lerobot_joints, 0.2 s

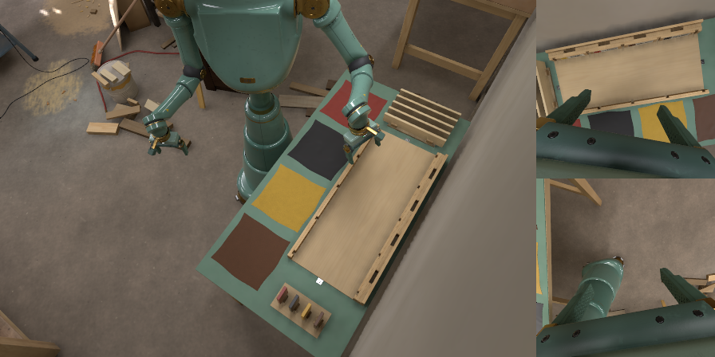R joints 4 -2 18 97 134 124 118, 342 -329 1052, 0 0 -100, 0 -100 0, 110. L joints 4 35 4 110 70 -132 90, 373 451 1184, 15 24 -96, 63 -77 -10, 110. Torso joints 669. Base. Camera 1109 302 2396, -44 -14 -89, -12 99 -9
{"right_j1.pos": 3.6, "right_j2.pos": -2.2, "right_j3.pos": 18.3, "right_j4.pos": 97.1, "right_j5.pos": 133.7, "right_j6.pos": 123.9, "right_j7.pos": 118.1, "right_grip.pos": 100, "left_j1.pos": 3.7, "left_j2.pos": 34.7, "left_j3.pos": 4.4, "left_j4.pos": 109.6, "left_j5.pos": 69.9, "left_j6.pos": -132.1, "left_j7.pos": 90.2, "left_grip.pos": 100, "t1.pos": 668.9, "forward.pos": 0.0, "left.pos": 0.0, "turn_left.pos": 0.0}

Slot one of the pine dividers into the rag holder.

{"right_j1.pos": 3.6, "right_j2.pos": -2.2, "right_j3.pos": 18.3, "right_j4.pos": 97.0, "right_j5.pos": 133.6, "right_j6.pos": 123.8, "right_j7.pos": 118.1, "right_grip.pos": 100, "left_j1.pos": -4.2, "left_j2.pos": 38.2, "left_j3.pos": 12.6, "left_j4.pos": 112.8, "left_j5.pos": 70.7, "left_j6.pos": -128.7, "left_j7.pos": 88.0, "left_grip.pos": 100, "t1.pos": 669.0, "forward.pos": 0.2, "left.pos": 0.0, "turn_left.pos": 0.0}
